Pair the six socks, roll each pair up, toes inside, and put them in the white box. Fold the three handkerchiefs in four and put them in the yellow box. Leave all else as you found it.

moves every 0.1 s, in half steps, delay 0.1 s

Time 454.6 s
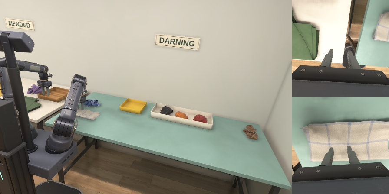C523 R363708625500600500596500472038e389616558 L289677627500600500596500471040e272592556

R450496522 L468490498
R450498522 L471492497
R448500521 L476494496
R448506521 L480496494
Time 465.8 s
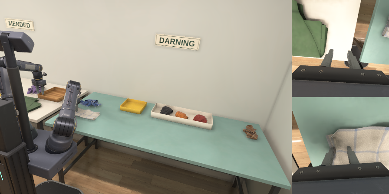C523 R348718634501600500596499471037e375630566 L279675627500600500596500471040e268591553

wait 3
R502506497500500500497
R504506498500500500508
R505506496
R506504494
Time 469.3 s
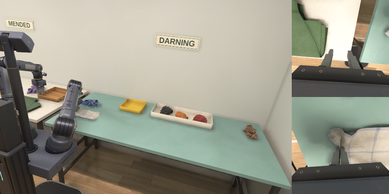C523 R352718632501600500596499470002e378628565 L279675627500600500596500471040e268591553

hold
R502502497500500500506
hold
hold
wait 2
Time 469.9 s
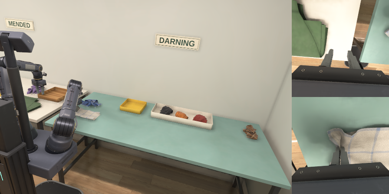C523 R352718632501600500596499471002e378628565 L279675627500600500596500471040e268591553

hold
R504492498
R505486496501500503500
R505480496
R506478494501500503500
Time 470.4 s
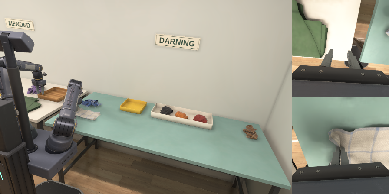C523 R352716632500600501596500471002e378627564 L279675627500600500596500471040e268591553

R505478496501500503500
R505478496501500503500
R504478498499500504500
R502480497
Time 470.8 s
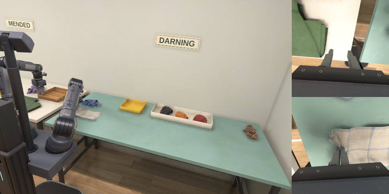C523 R353712632498600501596502471002e380625563 L279675627500600500596500471040e268591553

R502486497
hold
hold
hold
R508488495502500504500
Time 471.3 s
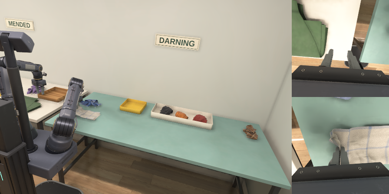C523 R353710632497600500596503471002e381623563 L279675627500600500596500471040e268591553

R513476494503500509500
R519470493504500512500
R520472492504500512500
R520472492504498512500
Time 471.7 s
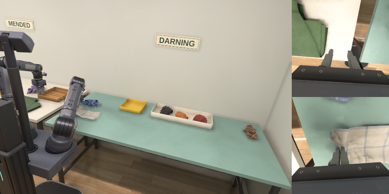C523 R355706631492600502595508471002e385620561 L279675627500600500596500471040e268591553

R523474491504498512500
R525478490505500515500
R525480490505500515500
R525482490505500515500
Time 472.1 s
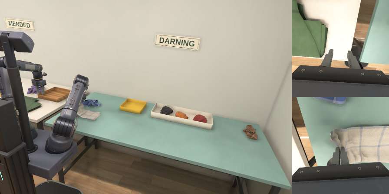C523 R360701630483598505594518472002e393616557 L279675627500600500596500471040e268591553

R525484488505500515500
R529484488506500516500
R529486488505500518500
R528490490505500518500
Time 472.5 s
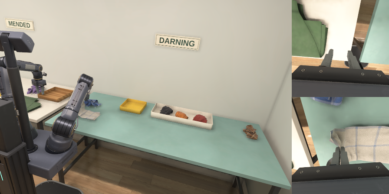C523 R365698628472596509592529473002e403613553 L279675627500600500596500471040e268591553

R529494488503500517500
R529496488505500515500
R529498488505500515500
R528500490506500516500
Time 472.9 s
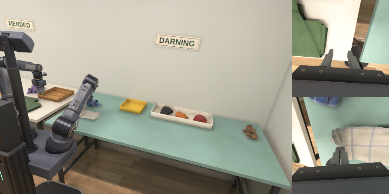C523 R371696626461591512588540474002e412612549 L279675627500600500596500471040e268591553

R528500490505500518500
R529502488503500517500
R527504489505500515500
R517504492
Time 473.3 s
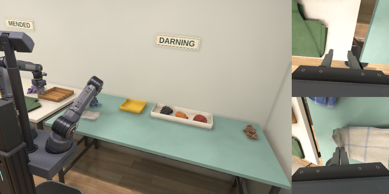C523 R377697624451586515582551475002e421614546 L279675627500600500596500471040e268591553

hold
hold
R498498499500500500500
hold
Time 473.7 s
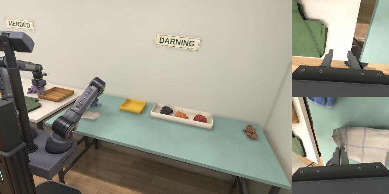C523 R379697624448584516580555476002e424615544 L279675627500600500596500471040e268591553

hold
R510502495501500506500
R521506490502500511500
R527510489505500515500
R522510488506500513500
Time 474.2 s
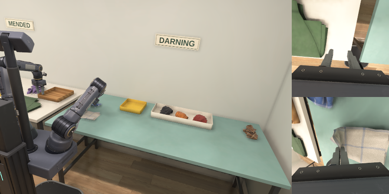C523 R381698623445582516578558477002e427616544 L279675627500600500596500471040e268591553

R522510488503500514500
R522510488503500514500
R523512491505500515500
R521514490506500513500
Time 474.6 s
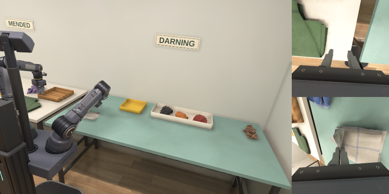C523 R386700621437575518572566478002e434620541 L279675627500600500596500471040e268591553

R520516492504500512500
R518516490504500512500
R518518490503500514500
R515518491504500512500
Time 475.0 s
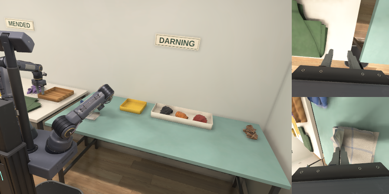C523 R390704619430568521566573481002e440625539 L279675627500600500596500471040e268591553

R514520493504500512500
R514518493504500512500
R514522493504500512500
R512520493503500509500
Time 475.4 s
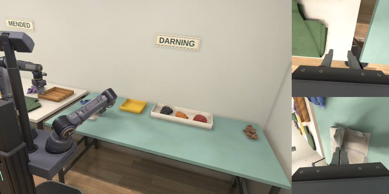C523 R393708618424561522559579482002e445632538 L279675627500600500596500471040e268591553

R506514494503500507500
hold
hold
hold
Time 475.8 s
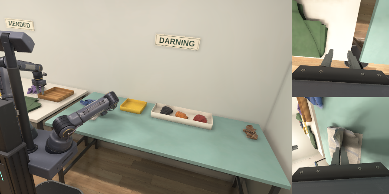C523 R395711617421557523555582484002e448636537 L279675627500600500596500471040e268591553

R494490501500500500540
R489484502500500500540
R486478503500500500540
R487480501500500500540
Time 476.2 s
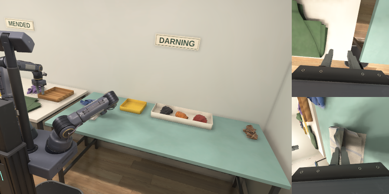C523 R393709618421557523555582484012e448635537 L279675627500600500596500471040e268591553

R487478501500500500540
R487480501
hold
R496494499
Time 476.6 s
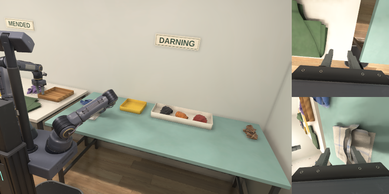C523 R391705618421557523555582484059e446633537 L279675627500600500596500471040e268591553

hold
hold
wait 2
R516498494
R534498489
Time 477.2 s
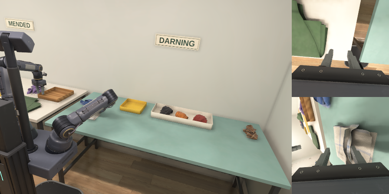C523 R391705619421557523555582484059e446632537 L279675627500600500596500471040e268591553

R543496485
R540496486
R539494485499500497500
R538490486497500493500
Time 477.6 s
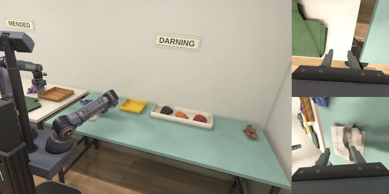C523 R398705616421557523555582484059e448632534 L279675627500600500596500471040e268591553

R531482489496500488500
R522476493495500482500
R512468493494500480500
R506466494494500480500
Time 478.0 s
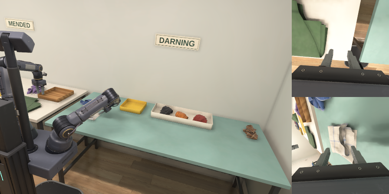C523 R405702614426564522561577482059e447627532 L279675627500600500596500471040e268591553

R504464498494500477500
R504466498493500474500
R494474498491500473500
R484482499491500473500
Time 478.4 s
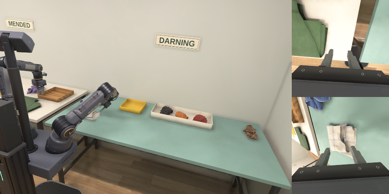C523 R406695614438576519573565478059e440618531 L279675627500600500596500471040e268591553

R474490500491500473500
R468492501493500474500
R463492502494500477500
R463494502494500480500
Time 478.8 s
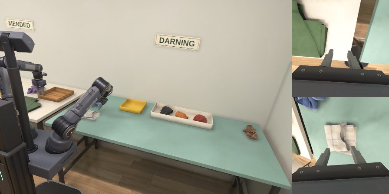C523 R402692614454588514584548475059e431610534 L279675627500600500596500471040e268591553

R463494502494500480500
R466496501494500480500
R465498503493500478500
R465500503493500478500
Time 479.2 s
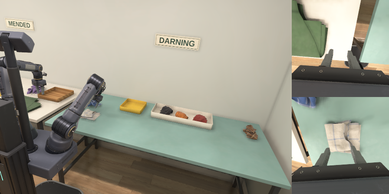C523 R394691615467594510590534473059e422606537 L279675627500600500596500471040e268591553

R463500505493500478500
R465500503494500477500
R463500505494500477500e456504526
R463502505494500480500e455506528
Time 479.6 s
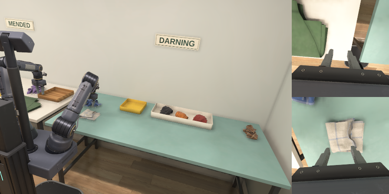C523 R387692616483598505594518471059e412605542 L279675627500600500596500471040e268591553

R465506506494500480500e451508530
R471506505494500480500
R480504501497500486500
hold
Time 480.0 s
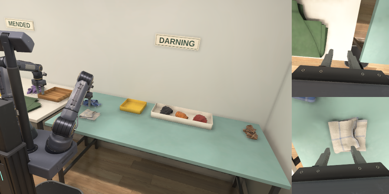C523 R379693618498600501596502471059e402606547 L279675627500600500596500471040e268591553

R501498498
hold
R501500498499500502460
R505510496499500502460
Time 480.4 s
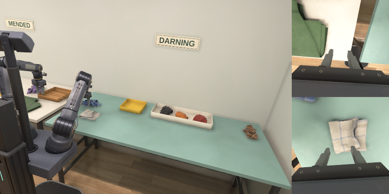C523 R378693618500600500596500471059e401606548 L279675627500600500596500471040e268591553

R513522494500500500460
R516528494
R514528493500498500460
R513528494500498500470
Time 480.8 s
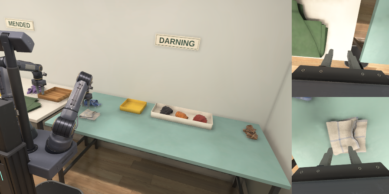C523 R380697617500600500596500471037e402607548 L279675627500600500596500471040e268591553

R513530494
R510530495
R508530495501500503500
R508530495
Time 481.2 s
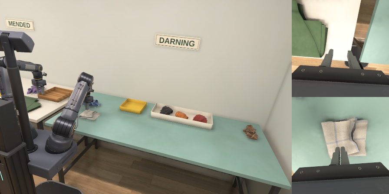C523 R383703617500600500596500472003e403609550 L279675627500600500596500471040e268591553

R506530494
R505530496
R504530498
R504532498
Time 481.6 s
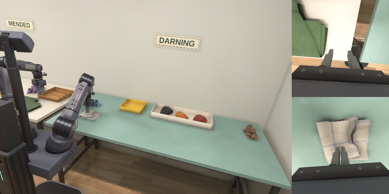C523 R384710616499600500596501472003e404611551 L279675627500600500596500471040e268591553

R502530497
R502518497
hold
hold
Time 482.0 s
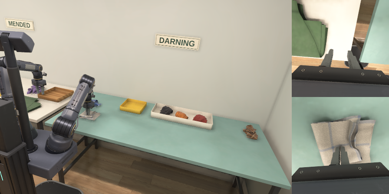C523 R384716616499600500596501472003e404614553 L279675627500600500596500471040e268591553

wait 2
R500500500
hold
R501502498
hold
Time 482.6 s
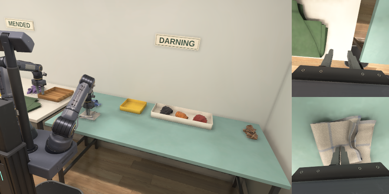C523 R384716616499600500596501472003e404614554 L279675627500600500596500471040e268591553

R501502496
R499502497
hold
hold
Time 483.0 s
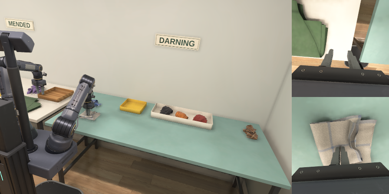C523 R384717616499600500596501472003e404614554 L279675627500600500596500471040e268591553

R501498498
hold
R505498496
R507500493
R512502489
R512502489
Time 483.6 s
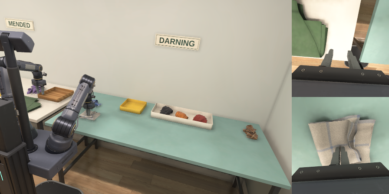C523 R385717615499600500596501472003e404614553 L279675627500600500596500471040e268591553

R515502488
R512502489
R514502490
R514502490
